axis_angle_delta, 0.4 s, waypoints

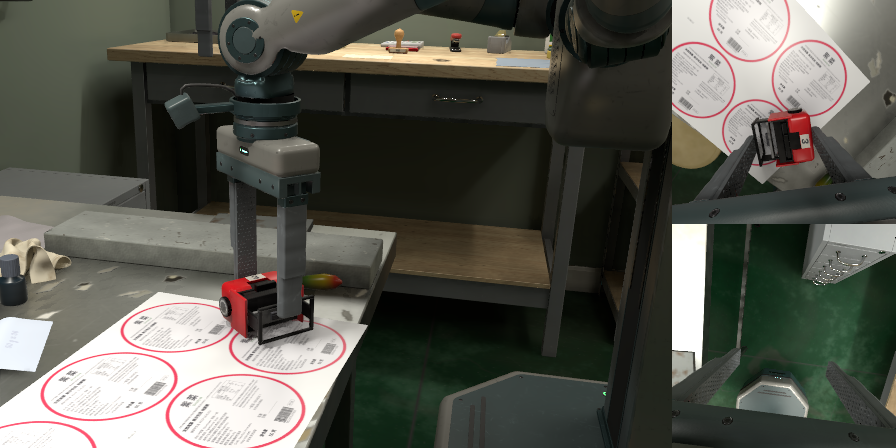R 723 11 240, 0 0 -100, 0 -100 0, 128. L 446 619 45, 0 0 -100, 73 -68 0, 81. Camera 235 1299 353, 19 -93 -31, -98 -21 3

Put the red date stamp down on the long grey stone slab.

right position: 0.0 0.0 0.0; rotation: 0.75 -0.66 0.00 0.1
left position: 0.6 -4.4 5.7; rotation: 0.00 0.00 1.00 12.2; gripper: 8.0
